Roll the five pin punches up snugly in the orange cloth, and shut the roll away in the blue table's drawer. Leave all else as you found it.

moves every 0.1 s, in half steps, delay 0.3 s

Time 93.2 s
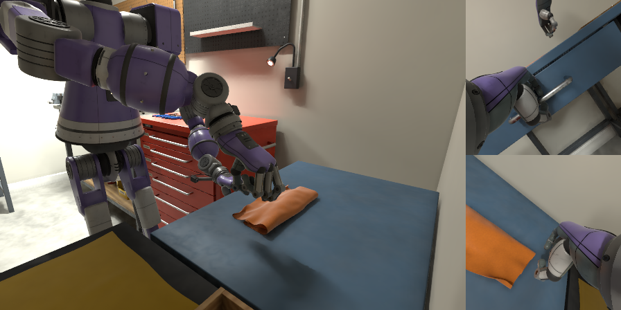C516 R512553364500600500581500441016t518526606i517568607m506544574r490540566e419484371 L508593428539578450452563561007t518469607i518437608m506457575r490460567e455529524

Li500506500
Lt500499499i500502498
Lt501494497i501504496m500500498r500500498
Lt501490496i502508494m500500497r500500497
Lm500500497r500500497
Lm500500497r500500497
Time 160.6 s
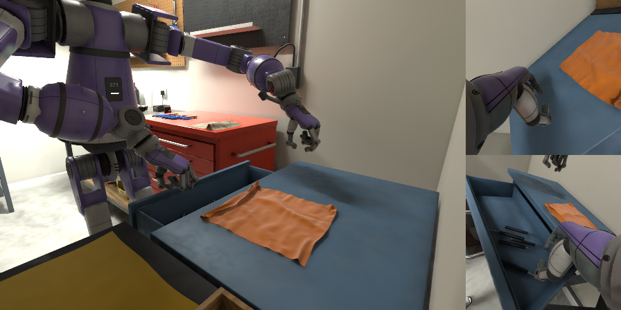C516 R463570410501599513600500495015t517526606i517568608m507543574r490540566e384497359 L552546432500600500433500574015t517475606i517432608m507456575r490460566e505476515

hold
hold
R500498500 L500498500
Re503504495 L500496500e503500505
R500496500 Le508504507
Re503516487 L500500500e508512510
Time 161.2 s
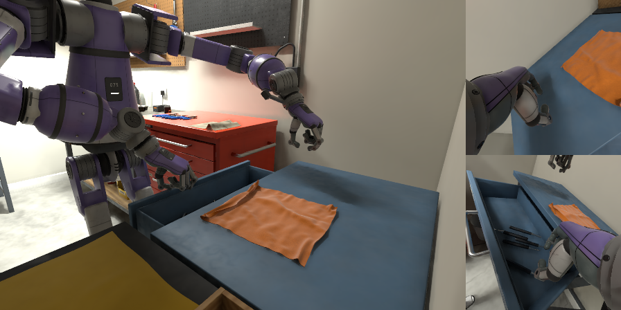C516 R462571411501599514600500497015t517526606i517568608m507543574r490540566e384497358 L553545432500600500433500574015t517475606i517432608m507456575r490460566e505476515

Re505520485 L502494500500500498500e511514512
Re506524482 Le511516514
R502498500e506530480 L500496500e513520514
Re508532480 Le511524514
Re508534480 Le511528512
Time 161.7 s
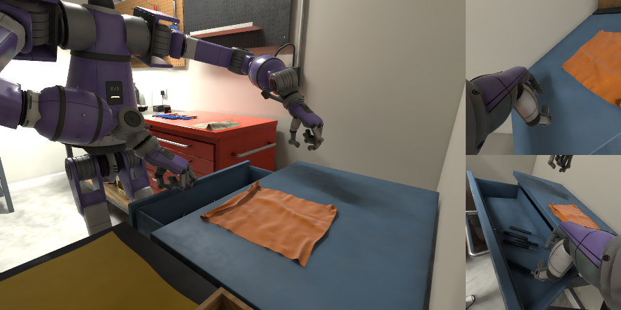C516 R462571411500599514600500497015t517526606i517568608m507543574r490540566e384500356 L553545432500600500433500574015t517475606i517432608m507456575r490460566e506478516

Re510536479 Le510532510
Re510540479 Le510534510
Re512540481 L500498500e510536508
Re513538483 Le508536507
R500498500e513536485 Le507536505
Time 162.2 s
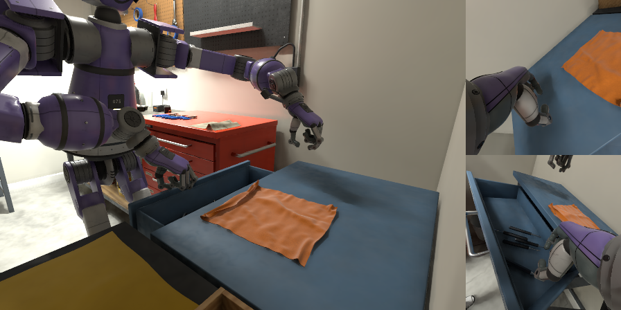C516 R462571411500599514600500497015t517526606i517568608m507543574r490540566e386509351 L553545432501600500433500574015t517475606i517432608m507456575r490460566e509485519

Re515536484 L500500500e507536503
R500500500e515536486 Le507536503
Re516534488 Le506536501
R500500500e516530488 L500500500e506534499
R500502500e516528490 Le506532499
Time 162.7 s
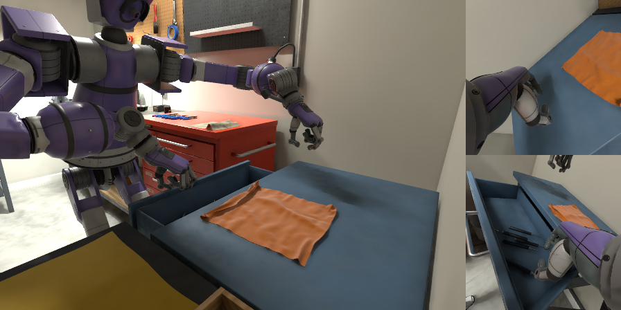C516 R462570411501599514600500497015t517526606i517568608m507543574r490540566e389519347 L553545432501600500433501574015t517475606i517432608m507456575r490460566e511494521

Re514524491 L500502500e506528499
Re513520493 Le503524497
R500502500e511516496 Le503520497
Re509514496 Le503516497
L500502500
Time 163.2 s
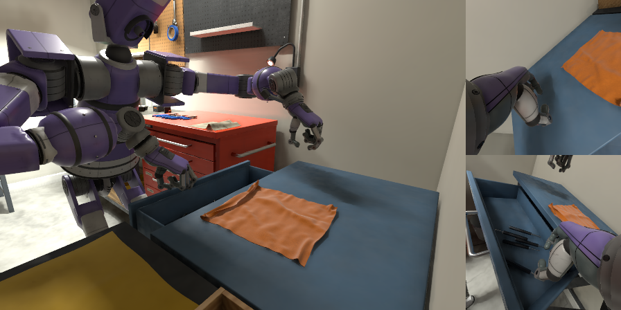C516 R462570411501599514600500497015t517526606i517568608m507543574r490540566e393526344 L553545432501600500433501574015t517475606i517432608m507456575r490460566e513503522

R502504500
R502502500
L500504500500500502500
hold
hold
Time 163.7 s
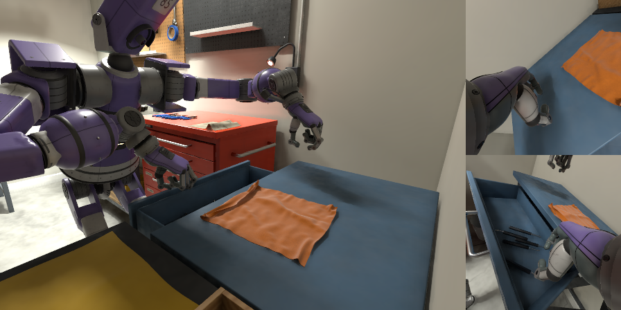C516 R462571411501599514600500497015t517526606i517568608m507543574r490540566e394529343 L553545432501600500433501574015t517475606i517432608m507456575r490460566e513506522

R500518500
R498538502
R498562502
R498574502
R498582502
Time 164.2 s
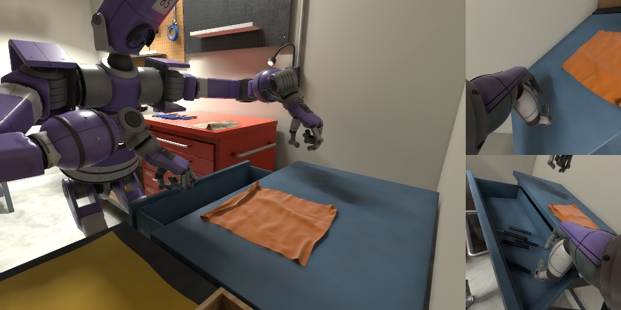C516 R463572411501599514600500497015t517526606i517568608m507543574r490540566e394530343 L553545432500600500433500574015t517475606i517432608m507456575r490460566e513506521

R498582502e486536513
R498576502
R498566500
R498552500500498500500
R498536500
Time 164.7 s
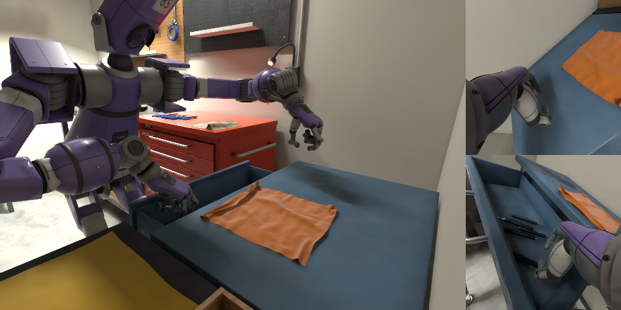C516 R462590412500599514600500497015t517526606i517568608m507543574r490540566e390539346 L553545432500600500433500574015t517475606i517432608m507456575r490460566e513506521

R500526502500500500500
R500522500
R500514500
hold
hold
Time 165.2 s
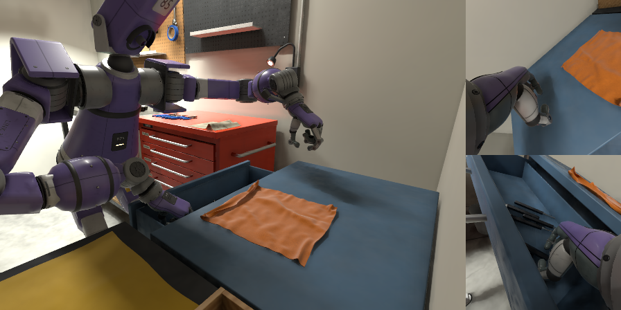C516 R462603412500599514600500498015t517526606i517568608m507543574r490540566e388545349 L553545432500600500433500574015t517475606i517432608m507456575r490460566e513506521

Rt500503500i500497500
Rt500505500i500495500
hold
Ri500495500
Rt500502500i500495500
Ri500495500
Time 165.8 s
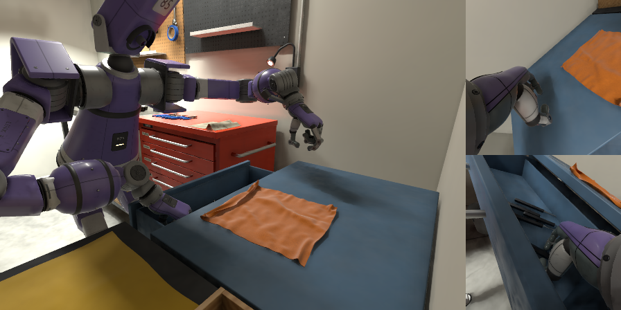C516 R462604412500599514600500498010t517529606i518564608m507543574r490540566e387545349 L553545432500600500433500574015t517475606i517432608m507456575r490460566e513506521

Rt500502500i500495500
Rt500503500i501495500
Rt500500499i500499500
Rt501503498i501497498m500500499r500500499
Rt501507496i501494495m500500497r500500497
Rt501509496i502492495
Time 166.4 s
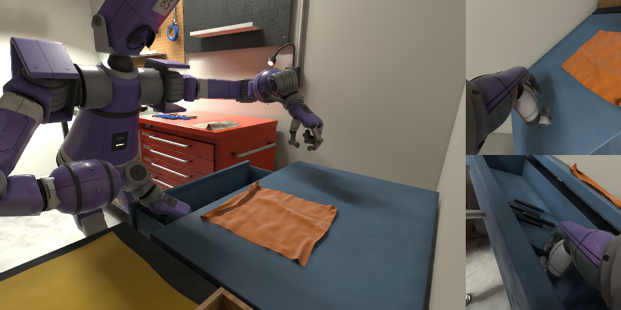C516 R462604412500599514600500498003t517532607i518558609m507543574r490540566e387545349 L553545432500600500433500574015t517475606i517432608m507456575r490460566e513506521

Rm500500497r500500497
Rt501508497i502491496m500500497r500500497
Rm500500497
Rm500500497r500500497
Rt500508496m500500497
Rm500500497r500501497
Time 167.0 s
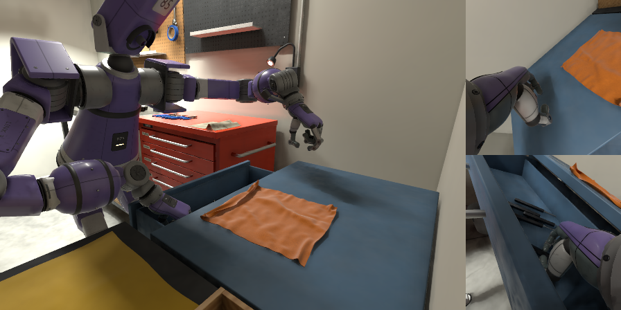C516 R462604412500599514600500498002t518534606i520557607m507543570r490540562e387545349 L553545432500600500433500574015t517475606i517432608m507456575r490460566e513506521

hold
R500500502m500501498r500501498
R500492502
R502484500m500501498r500501499
R514474497
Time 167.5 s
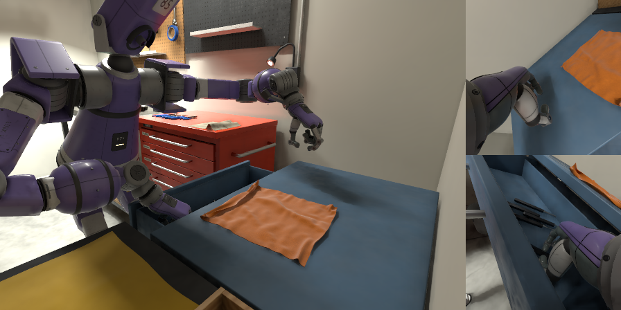C516 R462604412500599514600500498001t518534606i520557608m507543565r490541558e387545349 L553545432500600500433500574015t517475606i517432608m507456575r490460566e513506521

R528466496
R540456495e541476491
R544448495500502500500e545472492
R541436493500508500500e544472495
R537422492500514500500e542472495
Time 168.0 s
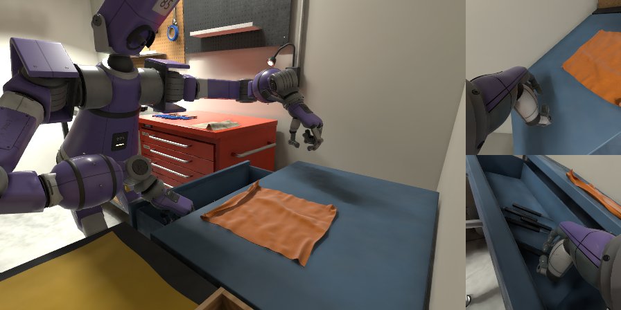C516 R465599412500599514600500498001t517534606i520557608m507545563r490542556e390544349 L553545432500600500433500574015t517475606i517432608m507456575r490460566e513506521

R531408493500522500500e546468496 L500500500
R531396491500528500500e553462499
R534392488500530502500e560456501
R541392481501532506500e565450506
R559404469503534512500e568446510
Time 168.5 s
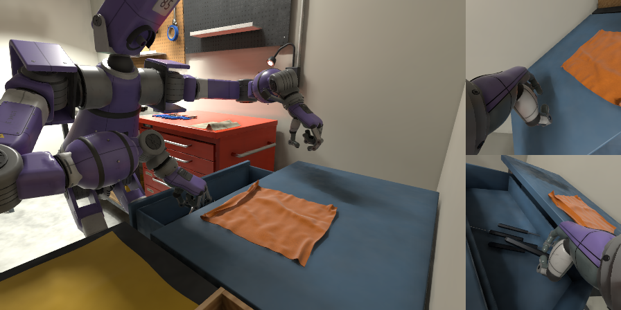C516 R475582410502599514599500488001t517534606i520557608m507545563r490542556e401536347 L553545432500600500433500574015t517475606i517432608m507456575r490460566e513507521

R576416455505536515500t502508496i500491495r499501499e569444516
R590444444508536519500e562454519
R595472438511532520500e555468525
R589502440510526518500e547482527
R580520444509522514500
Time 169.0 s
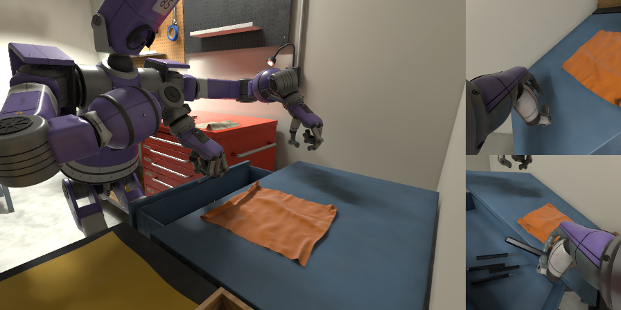C516 R488556403499599516591508460001t517534606i519557608m507545563r490543556e418523349 L553545432500600500433500574015t517475606i517432608m507456575r490460566e513506521

R558524457506516509500
R537518472503510503500
R517510486
R505504497500502500500
hold
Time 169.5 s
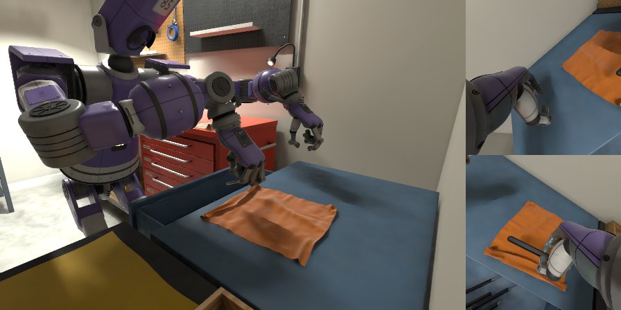C516 R508555389488596526577526442001t518534606i518556608m507545563r489543555e430519356 L553545432500600500433500574015t517475606i517432608m507456575r490460566e514507521

hold
R500516498501500496500
R500532498505502495500
R497544497507502494500
R498544498509502494500
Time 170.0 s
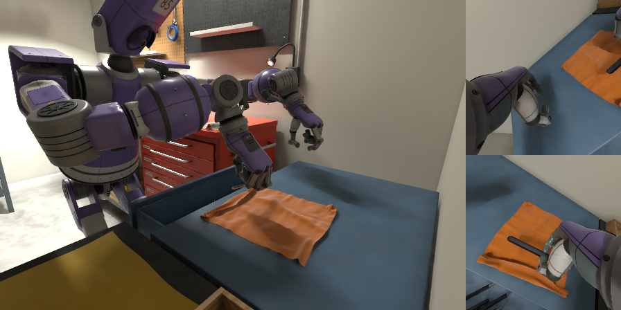C516 R511557388488596527576526440001t518534606i518556608m507545563r489543555e431519357 L553545432500600500433500574015t517475606i517432608m507456575r490460566e513507521

R498542498507502494500
R498534498505502495500
R500524498
R500518500
R500510500
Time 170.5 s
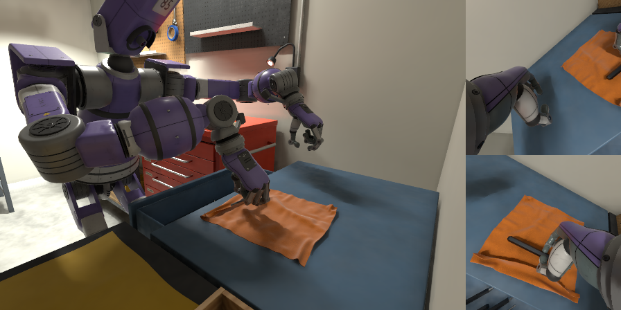C516 R510567388492594532576526441001t518534606i518556608m507545563r489543555e427526356 L553545432500600500433500574015t517475606i517432608m507456575r490460566e513507521

R500504500
Rt501510496i502490495
hold
Rt501509496
Rt500504498i501497497m500500502r501499502
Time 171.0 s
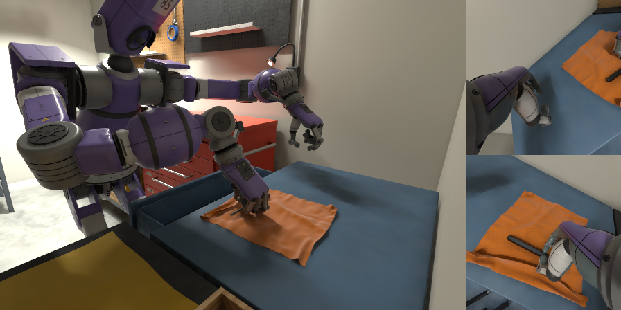C516 R510571387494594533576526441001t518534606i518556608m507545563r489543555e425529356 L553545432500600500433500574015t517475606i517432608m507456575r490460566e513507521

Rt499494500i499509499m500499507r501497506
Rt498488499i498518499m500500508r500498506
R500498500t498485501i498519499m499501507r500498507
Rt499489502i498516500m499500505r500499506
Rt500495501i498510500r500500504
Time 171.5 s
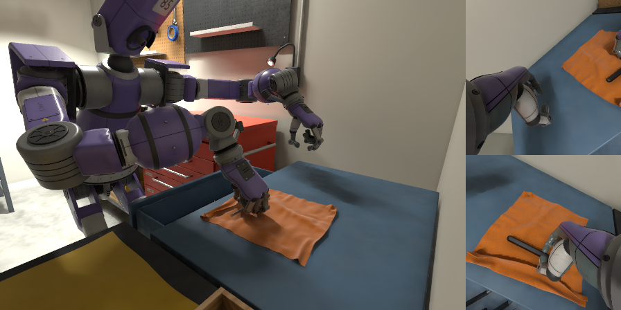C516 R510571387494594533576526441002t517534606i519558608m507544565r490542558e425529356 L553545432500600500433500574015t517475606i517432608m507456575r490460566e513507521

Rm500499502
Rt500499499
R500496500
R500486500i499502501e503486497
R498474502i500500501
